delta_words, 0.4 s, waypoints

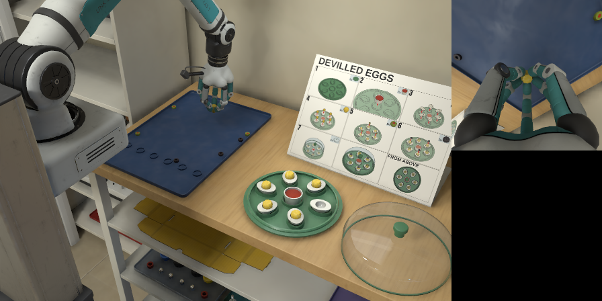R -66 784 1335, -12 99 4, 61 4 79, 19, tips 0 -18 147, 17 -5 147, 11 14 147, -10 15 147, -16 -5 147. Base. Camera 867, -2 58 81, 100 4 0

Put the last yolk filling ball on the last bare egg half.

R right 59 near 87 tipnear 1 tipright 1 close 15t500504498i494502497m497496498r503495497l505501498 B500500500
